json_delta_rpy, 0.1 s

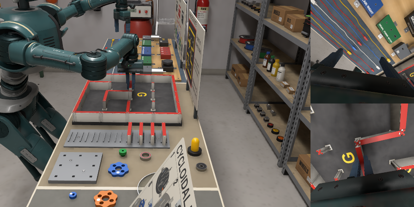R 458 -25 903, 0 0 -100, -100 0 0, 11. L 386 438 1037, 0 0 -100, 57 -82 0, 110. Base. Camera 532 -1289 1448, 3 89 -45, 100 -2 3

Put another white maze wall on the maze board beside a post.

{"right": {"position": {"x": 0.0, "y": 0.1, "z": -2.3}, "grip": 0.00}}
